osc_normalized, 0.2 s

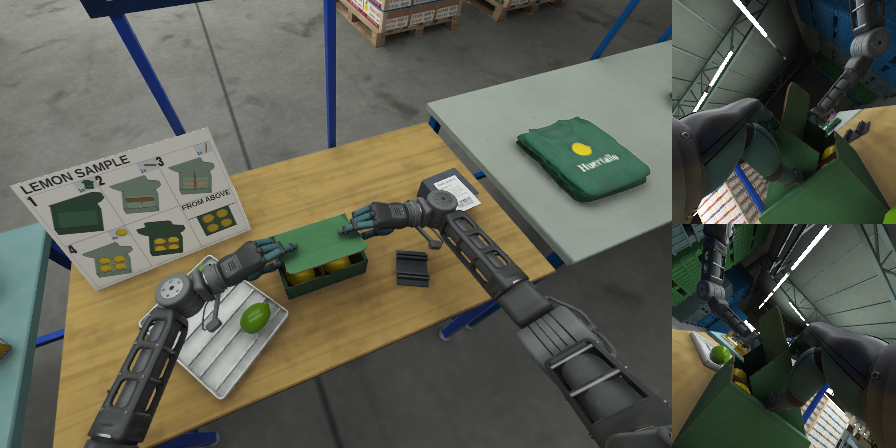R 558 -196 120, 23 81 -54, -5 57 82, 41, tips 14 8 124, 15 86 125, 6 43 74, -10 40 66. L 560 -33 121, 23 -81 -54, 6 57 -82, 41, tips 17 -8 125, 15 -85 126, 6 -44 74, -10 -40 66. Camera 226 -26 727, 51 -20 -83, -37 -93 0

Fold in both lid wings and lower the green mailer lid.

[0.000, -0.003, -0.020, -0.015, -0.021, 0.009, 0.14, 0.008, -0.001, -0.001, 0.000, 0.000, 0.000, 0.000, 0.000, 0.000, 0.000, 0.000, 0.000, -0.004, -0.002, -0.017, 0.013, -0.023, -0.013, 0.13, 0.001, 0.001, -0.007, 0.000, 0.000, 0.000, 0.000, 0.000, 0.000, 0.000, 0.000, 0.000]
